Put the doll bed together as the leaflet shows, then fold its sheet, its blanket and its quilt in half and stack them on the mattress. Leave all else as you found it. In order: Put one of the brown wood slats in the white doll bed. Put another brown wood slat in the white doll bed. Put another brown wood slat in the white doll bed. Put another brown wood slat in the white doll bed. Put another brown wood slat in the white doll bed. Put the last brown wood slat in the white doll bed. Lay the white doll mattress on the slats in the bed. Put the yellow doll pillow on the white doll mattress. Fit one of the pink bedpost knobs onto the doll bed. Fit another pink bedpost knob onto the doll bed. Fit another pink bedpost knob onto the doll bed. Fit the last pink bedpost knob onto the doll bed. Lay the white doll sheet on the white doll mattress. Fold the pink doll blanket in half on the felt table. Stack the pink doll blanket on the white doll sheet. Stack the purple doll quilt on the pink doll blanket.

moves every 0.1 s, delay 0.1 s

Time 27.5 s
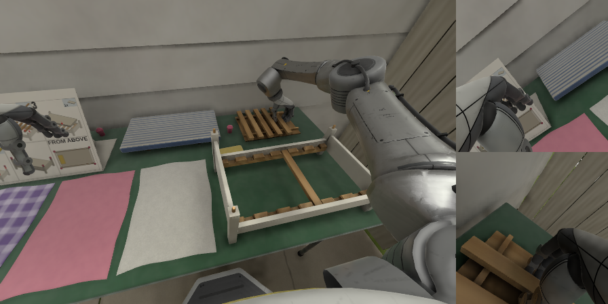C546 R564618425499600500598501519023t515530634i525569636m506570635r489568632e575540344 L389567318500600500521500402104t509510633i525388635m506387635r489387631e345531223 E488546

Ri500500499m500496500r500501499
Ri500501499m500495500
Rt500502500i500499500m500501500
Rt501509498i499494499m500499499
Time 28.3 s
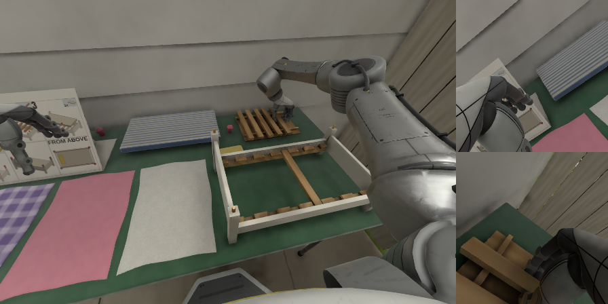C546 R564618425499600500598501519019t515530634i525565636m506566635r489567631e575540344 L389567318500600500521500402104t509510633i525388635m506387635r489387631e345531223 E488546

Rt501518495m500494498r500499500
Rt501518495
Rt501518495
R501495499t501518495
R501490499t501518495
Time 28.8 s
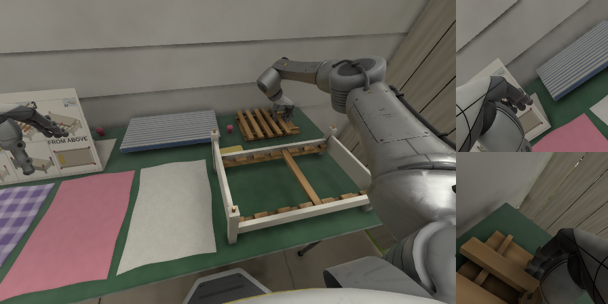C546 R564618425499600500598501519019t515530634i525565636m507566635r489567631e575540344 L389567318500600500521500402104t509510633i525388635m506387635r489387631e345531223 E488546

R501484497t501518495
R501478496t501518495
R502471492t501518495
R503467488t501518495
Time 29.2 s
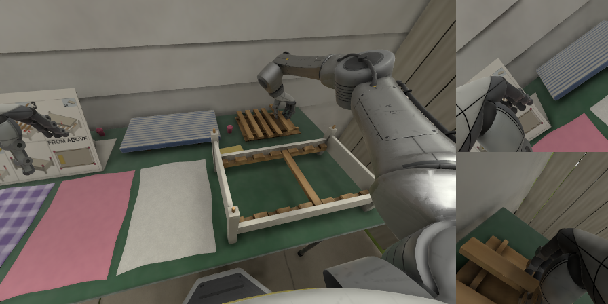C546 R565612424499600500598501520019t515530634i525565636m507566635r489567631e576536343 L389567318500600500521500402104t509510633i525388635m506387635r489387631e345531223 E488546

R504466482t501518495
R504469477500499500500t501518495
R504477470t501518495
R504486464t501518495
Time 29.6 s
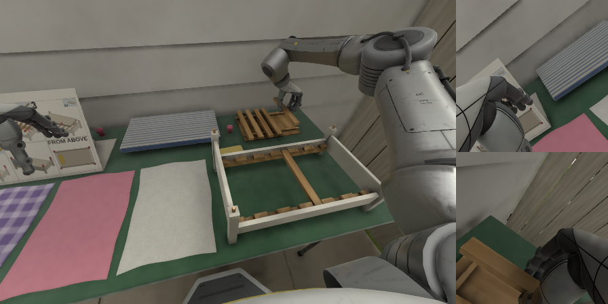C546 R566598417500600501598500520019t515530634i525565636m507566635r489567631e585526339 L389567318500600500521500402104t509510633i525388635m506387635r489387631e345531223 E488546

R505493459499499500500t501518495e524484485
R505497456t501518495
R504498455499499500500t501518495
R504499455t501518495i499489496
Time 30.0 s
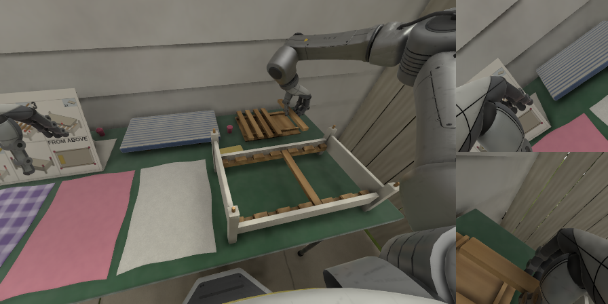C546 R567595400500600502598500522019t515530634i525565636m507566635r489567631e597518332 L389567318500600500521500402104t509510633i525388635m506387635r489387631e345531223 E488546

R504500455t501518495
R504500454498499500500t501518495
R503500455t501518495
R503500455499499500500t501518495
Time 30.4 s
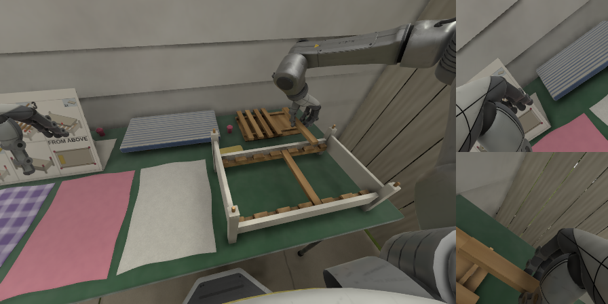C546 R569594381500600502597500523019t515530634i526565636m507566635r489567631e607515324 L389567318500600500521500402104t509510633i525388635m506387635r489387631e345531223 E488546

R504499455499499500500t501518495
R504499455499499500500t501518495
R504500455t501518495e513496486
R504501456499499500500t501518495e511496487
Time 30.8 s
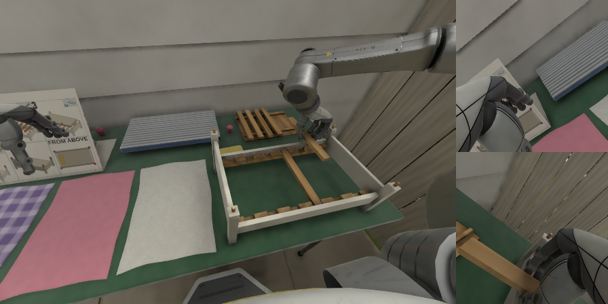C546 R570594362500600502597499525019t515530634i526565636m507566635r489567631e615514317 L389567318500600500521500402104t509510633i525388635m506387635r489387631e345532223 E488546

R505504459t501518495e511499488
R505506462t501518495
R505508467t501518495
R506509472t501518495
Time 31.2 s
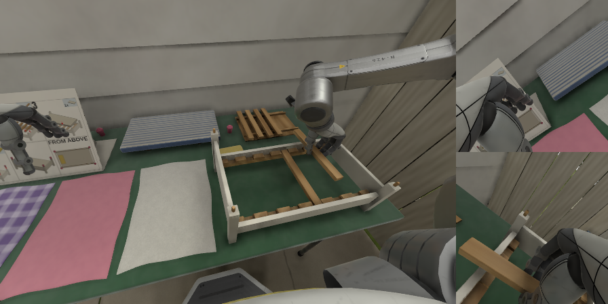C546 R572596344500600502597499526019t515530634i526565636m507566635r489567631e621513311 L389567318500600500521500402104t509510633i525388635m506387635r489387631e345532224 E488546

R505508479t501518495
R503505485t501518495
R502502492t501518495
Rt501518495m499494497
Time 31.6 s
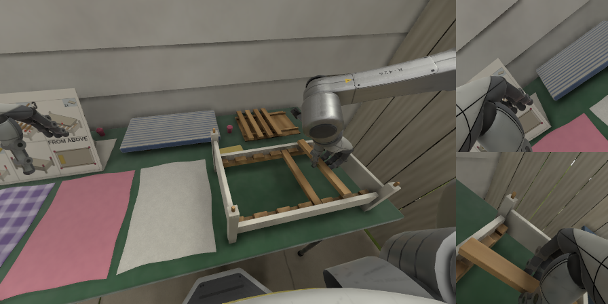C546 R574599335500600502597499526019t515530634i526565636m507566635r489567631e623514309 L389567318500600500521500402104t509510633i525388635m506387635r489387631e344532224 E488546

Rt501518495
R500500499t501518495
Rt501518495
R501501500499502500500t501518495
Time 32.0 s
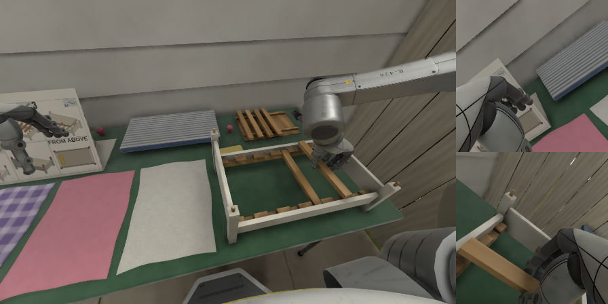C546 R574600334500600501597499526019t515530634i526564636m506566635r489567631e623514309 L389567318500600500521500402104t509510633i525388635m506387635r489387631e344532224 E488546

R501503500499503500500t501518495
R501505500499504500500t501518495
R500507500499504500500t501518495
R500508500t501518495
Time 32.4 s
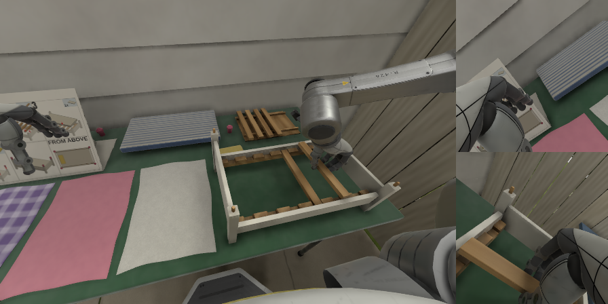C546 R574601335500600500598500522019t515530634i526564636m506566635r489567631e623515310 L389567318500600500521500402104t509510633i525388635m506387635r489387631e344532224 E488546

R501508500500501500500t500518495
R501508499t500518495
R500508499t500518495
R500507499t500518495m500495498
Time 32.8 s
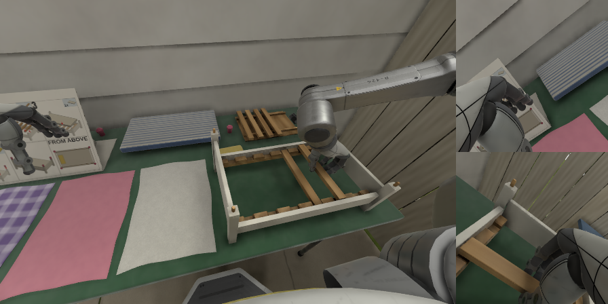C546 R574605335500600499598500519019t515530634i526564636m506566635r489567631e622517312 L389567318500600500521500402104t509510633i525388635m506387635r489387631e344532224 E488546

R500506499t500518495
R500504499t500518495
R501503499t500518495
Rt500518495
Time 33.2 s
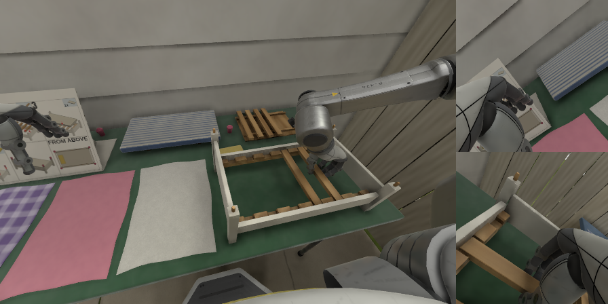C546 R574608335500600499598500519019t515530634i526564636m506566635r489567631e621518313 L389567318500600500521500402104t509510633i525388635m506387635r489387631e344532224 E488546

Rt500518495
Rt500518495
Rt500518495
Rt500515496i498491497m500496498
Rt500506499i499497499m500498499
Rt500499500i500501500m500501500r500501500
hold
Ri500501500m500501500r500502500
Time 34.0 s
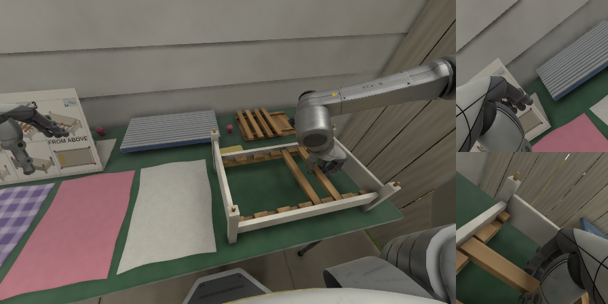C546 R574608335500600499598500519021t515529634i525565636m506566635r489567631e621519313 L389567318500600500521500402104t509510633i525388635m506387635r489387631e345532224 E488546

R500500499t500500499i500501500m500501500
Rt500498500i500503500m500503500r500503500
Rt499494500i500507500m500507500r500506500
Rt499495500i500508500m500507500r500506500
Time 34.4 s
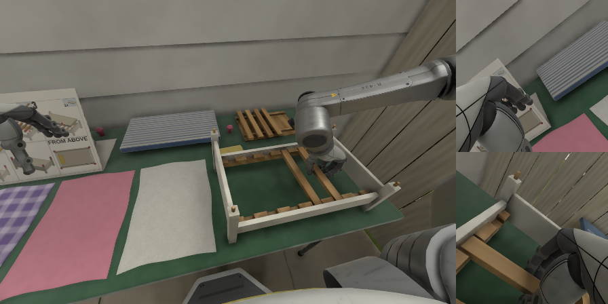C546 R574609335500600499598500519024t515527634i525567636m506568635r489569631e621519314 L389567318500600500521500402104t509510633i525388635m506387635r489387631e344532224 E488546

Rt500499500
Rt500502500r500502500
Rt500503500
hold
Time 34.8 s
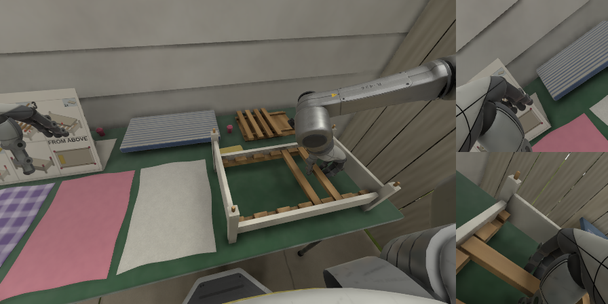C546 R574609335500600499598500519034t514525634i525575636m506575635r488576631e621519314 L389567318500600500521500402104t509510633i525388635m506387635r489387631e344532224 E488546

hold
R501495499
R501490500i499500500
R500484501e501491495
R499480504e500488495
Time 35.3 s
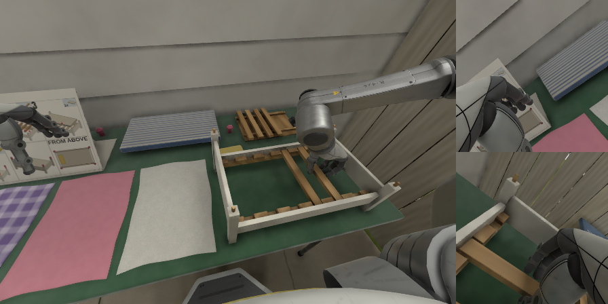C546 R574607335500600499598500519033t514526634i525575636m506575635r488576631e621518313 L389567318500600500521500402104t509510633i525388635m506387635r489387631e344532224 E488546

R498478511
R497478518
R494481527
R492487534
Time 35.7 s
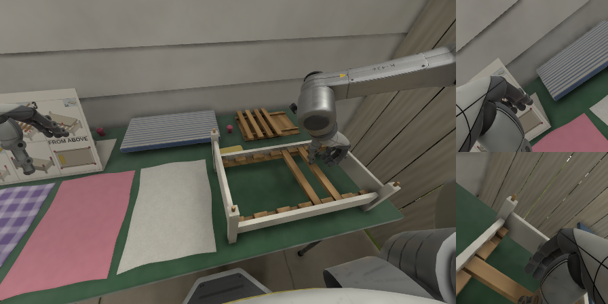C546 R573597340500600499598500519033t514526634i524575636m506575635r488576631e621513311 L389567318500600500521500402104t509510633i525388635m506387635r489387631e344532224 E488546

R491493539
R491498540501500501500
R491500541
R490501542e478501520
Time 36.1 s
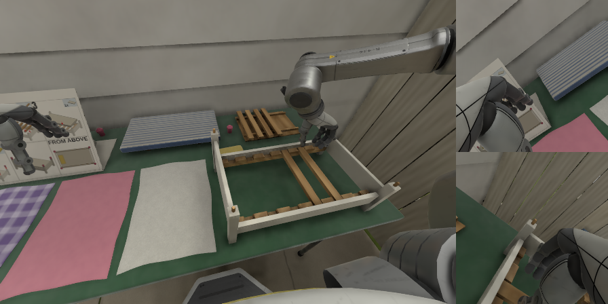C546 R569594356500600499598500519033t514526634i524575636m506575635r488576631e615513317 L389567318500600500521500402104t509510633i525388635m506387635r489387631e345532224 E488546

R490501542
R490501542
R490502542
R491502542
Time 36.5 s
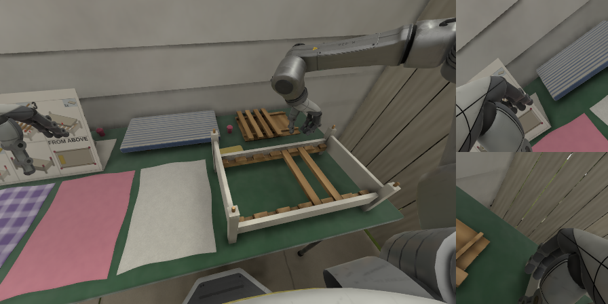C546 R565594375500600498598501519033t514526634i524575636m506575635r488576631e606515325 L389568318500600500521500402104t509510633i525388635m506387635r489387631e345532223 E488546

R491502542
R490502542
R490501542502500500500
R491502541
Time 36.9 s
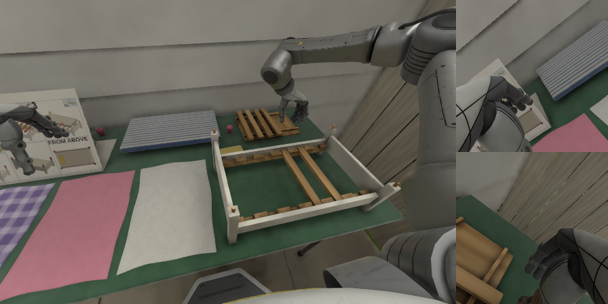C546 R561595391499600498598501519033t514526634i524575636m506575635r488576631e595518333 L389568318500600500521500402104t509510633i525388635m506387635r489387631e345531223 E488546

R492506538
R492510535
R493514529
R495519524
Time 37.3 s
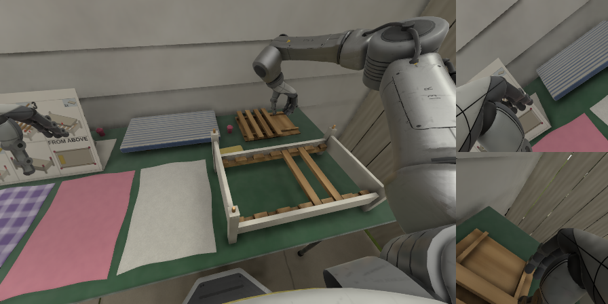C546 R557597409499600498598501519033t515526634i524575636m506575635r488576631e582524340 L389568318500600500521500402104t509510633i525388635m506387635r489387631e345531223 E488546

R497523520
R497524515
R498521510
R500518505
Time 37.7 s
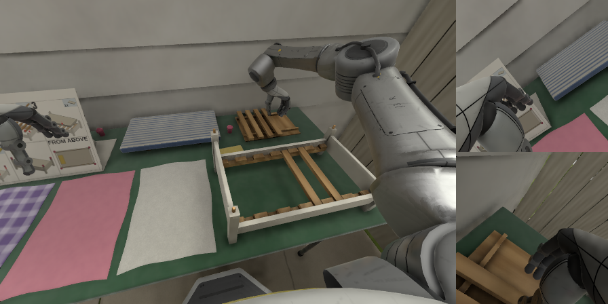C546 R554607420499600499598501519033t515526634i524575636m506575635r488576631e573533344 L389568318500600500521500402104t509510633i525388635m506387635r489387631e345531223 E488546

R500516502
R500515500
R501513499
R501511499
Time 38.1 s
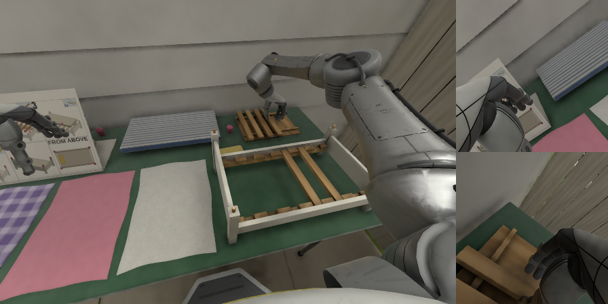C546 R553614422500600499598501519033t515526634i524575636m506575635r488576631e570538345 L389568318500600500521500402104t509510633i525388635m506387635r489387631e345531223 E488546

R501508499
R501506499
hold
hold
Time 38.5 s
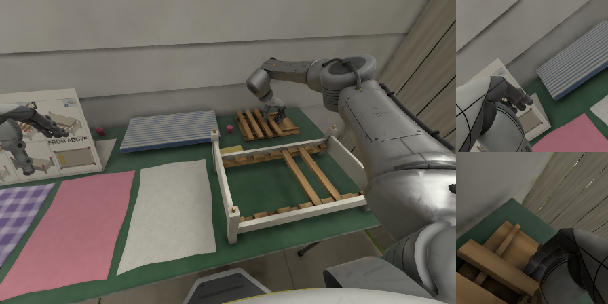C546 R554618422500600500598500519033t515526634i524575636m506575635r488576631e570540345 L389568318500600500521500402104t509510633i525388635m506387635r489387631e345531223 E488546

hold
R501499499t501504500i500495500m500497500r500497500
Rt501505500i500494500m500495500r500496500
Rt501505500i500494500r500496500
Rt501504500i500494500m500495500r500496500
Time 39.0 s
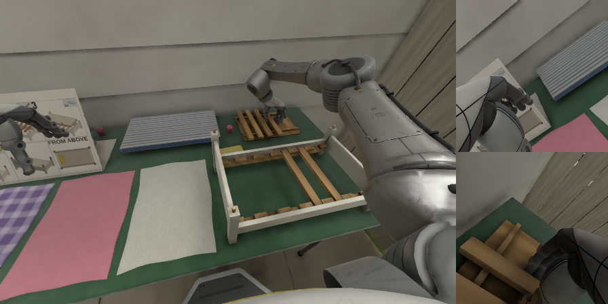C546 R554619422500600500598500519027t515529634i524571636m506572635r488573631e570540345 L389568318500600500521500402104t509510633i525388635m506387635r489387631e345531223 E488546

Rt501504500i500494500m500495500r500496500
Rt500499500i500499499m500495500r500496500
Rt500504499i500496499m500500499r500495500
Rt501512497i499493498m500499499r500494500
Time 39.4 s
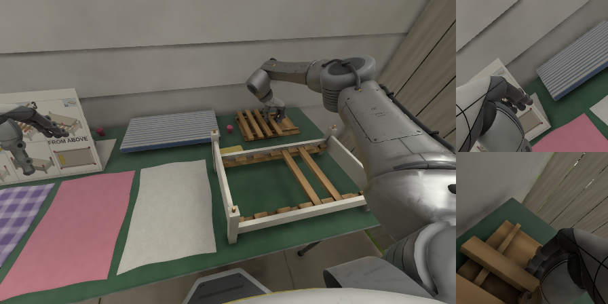C546 R554619422500600500598500519021t515530635i525567636m506567636r489568631e570540345 L389568318500600500521500402104t509510633i525388635m506387635r489387631e345531223 E488546

Rt502519495i499490498m500498499r500498500
Rt502520495i499490497m500496499r500497499
Rt502519494m500496498
Rt502519494i499489496
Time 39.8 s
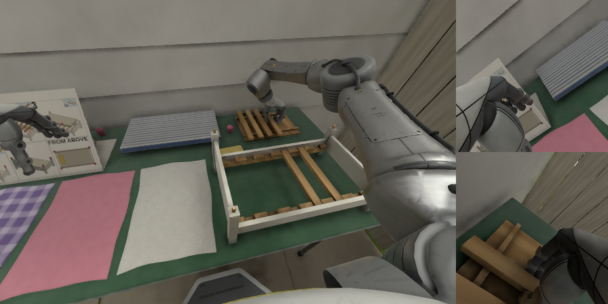C546 R554619422500600500598500519019t515531634i525566636m506567635r488567632e570540345 L389568318500600500521500402104t509510633i525388635m506387635r489387631e345531223 E488546

Rt502518494
Rt502518495m500496499
Rt502518495
R501497499t502519495i498490497
R501493499t502519495
R501486498t502519495
R501480497t502518494
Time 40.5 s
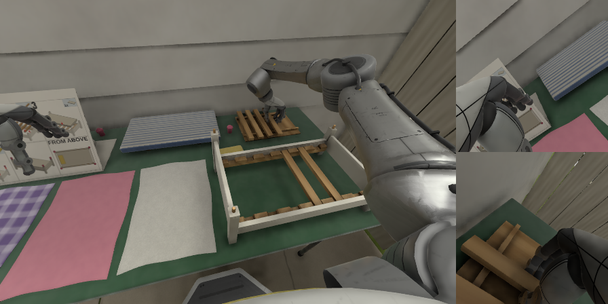C546 R554618422500600500598500519019t515531634i525566636m507567635r488567632e570540345 L389568318500600500521500402104t509510633i525388635m506387635r489387631e345531223 E488546

R502474494t502518494
R502469490t502518494
R503467486t502518495
R503467481t502518495
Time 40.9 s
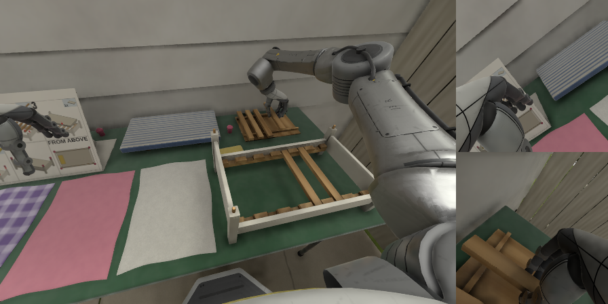C546 R554609421500600500598500519019t515531634i525566636m507567635r488567632e574532344 L389568318500600500521500402104t509510633i525388635m506387635r489387631e345531223 E488546

R501471475t502518495
R498480469t502518495e515480491
R495489463t502518495
R493494459t502518495
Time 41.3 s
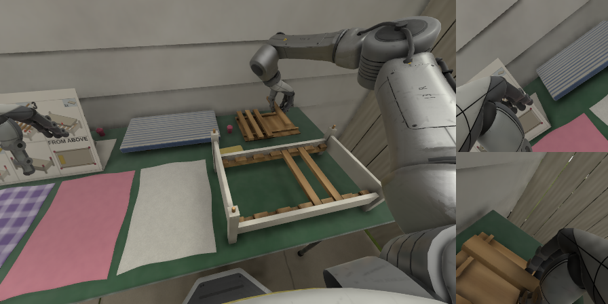C546 R554595410500600501598500519019t515531634i525566636m507567635r488566632e582522339 L389568318500600500521500402104t509510633i525388635m506387635r489387631e345531223 E488546

R492498458499499500500t502518495
R492499457t502518495
R492500456t502518495
R492499456t502518495
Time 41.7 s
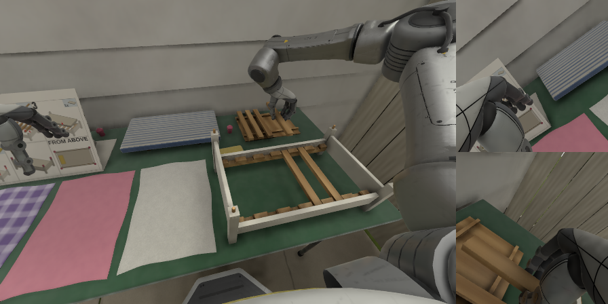C546 R551594394500600501598500520019t515531634i525566636m507567635r488566632e590517335 L389568318500600500521500402104t509510633i525388635m506387635r489387631e345531223 E488546

R492499456t502518495r500496499
R491499456498500500500t502518495
R491499456t502518495
R491500456t502518495e498493498
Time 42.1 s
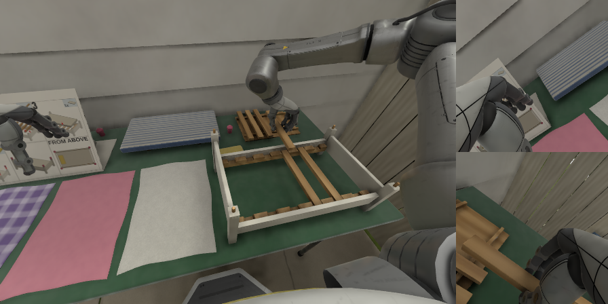C546 R547594373500600501598500521019t515531634i525566636m507567635r488566632e594515332 L389568318500600500521500402104t509510633i525388635m506387635r489387631e345531223 E488546

R491500456499499500500t502518495e493485497
R491499456t502518495e492486498
R492499457t502518495e493493500
R493500458t502518495e492497502
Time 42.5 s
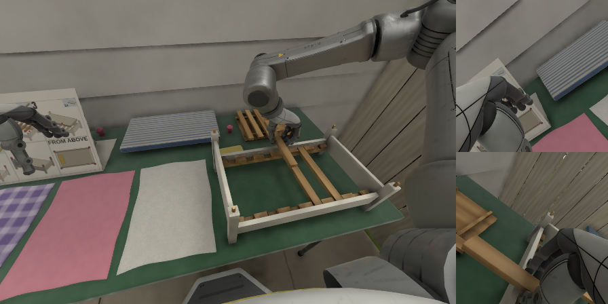C546 R543593357500600501598500522019t515531634i525566636m507567635r488566632e593509331 L389567318500600500521500402104t509510633i525388635m506387635r489387631e345531223 E488546

R494501460t502518495
R497502463t502518495
R500504467t502518495r501496498
R503506472t502518495
